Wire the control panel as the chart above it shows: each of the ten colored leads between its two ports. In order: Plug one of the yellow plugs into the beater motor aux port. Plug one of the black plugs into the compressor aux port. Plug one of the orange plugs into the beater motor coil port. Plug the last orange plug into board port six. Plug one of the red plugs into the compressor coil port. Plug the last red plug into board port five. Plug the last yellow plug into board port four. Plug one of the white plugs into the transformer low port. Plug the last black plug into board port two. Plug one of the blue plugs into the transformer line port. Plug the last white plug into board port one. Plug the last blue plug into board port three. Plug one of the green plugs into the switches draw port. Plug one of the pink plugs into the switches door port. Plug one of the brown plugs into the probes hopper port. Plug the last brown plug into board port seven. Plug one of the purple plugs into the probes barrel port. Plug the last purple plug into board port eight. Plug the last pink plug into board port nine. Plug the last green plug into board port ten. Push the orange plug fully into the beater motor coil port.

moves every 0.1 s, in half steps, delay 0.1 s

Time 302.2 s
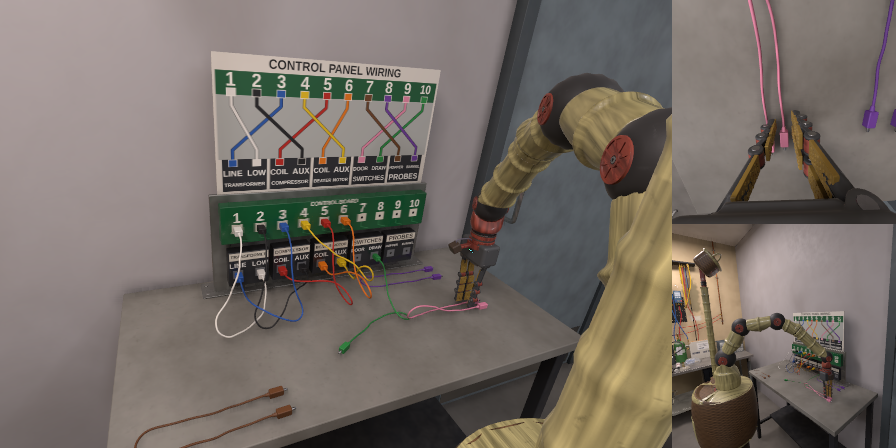C524 R603647477500600500464500593025e592511396

R510494500504500491500
R508494501509500480500
R504490501511500474500
R504490501511500472500
R502492500508500478500
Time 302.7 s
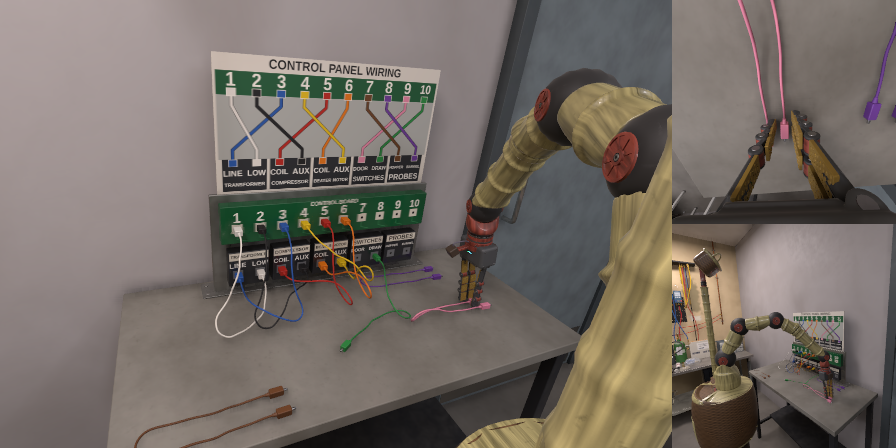C524 R605646478516599507464500593025e588509394

hold
R500496500
hold
hold
R500496500498502502500
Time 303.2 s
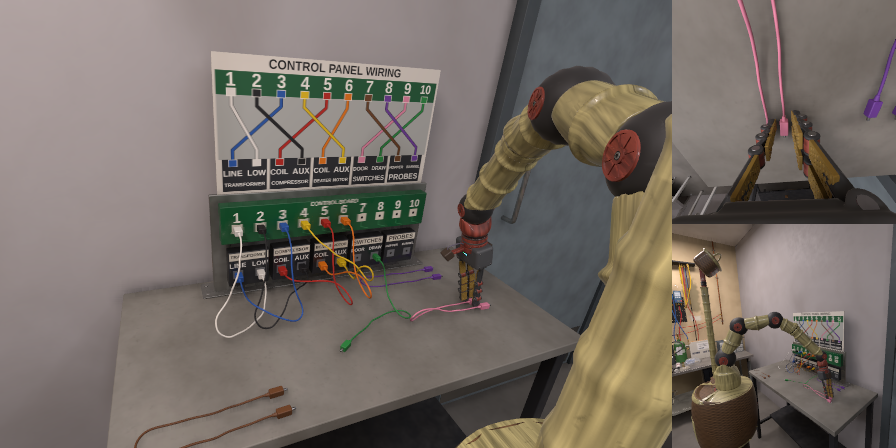C524 R606646479520598508464500593025e586509394

R500498500499504504475
R500498500499504504500
hold
R498496498
hold
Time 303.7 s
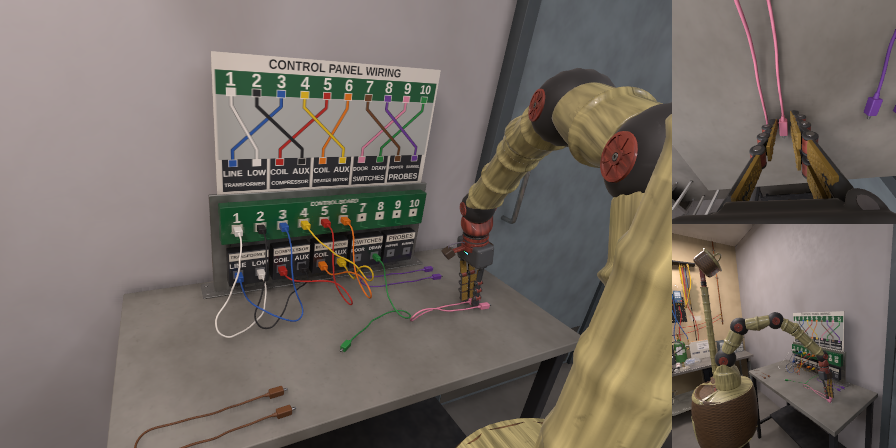C524 R606646479518598507466500594018e587510394

hold
hold
hold
hold
R498484498
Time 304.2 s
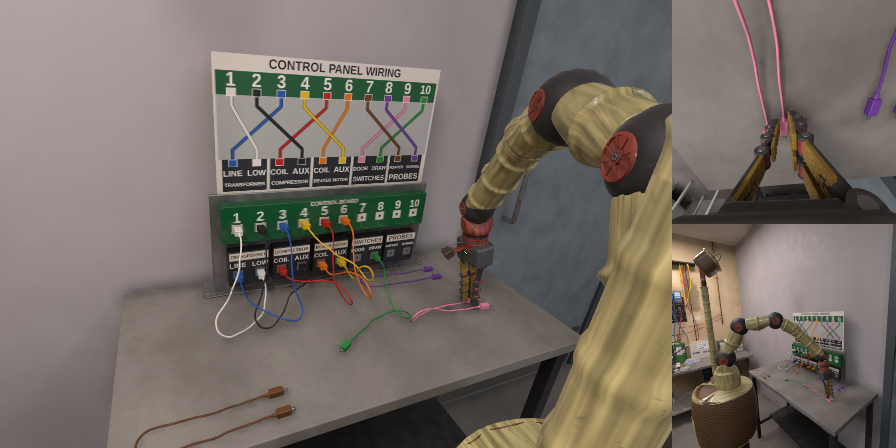C524 R606646479518598507466500594013e587510394

R495470497500498500500
R477454498500486500500
R453448496500470500500
R429448501500454498500
R412458498500442498500
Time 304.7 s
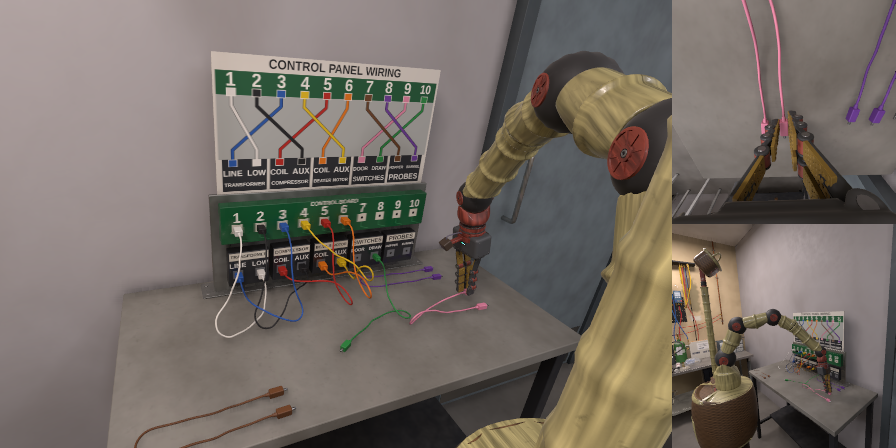C524 R599638479517598510453500588013e585504391

R404466499500438498500
R404466499500436500500
R404464499500436500500
R406464499500436502500
R405470501500436502500
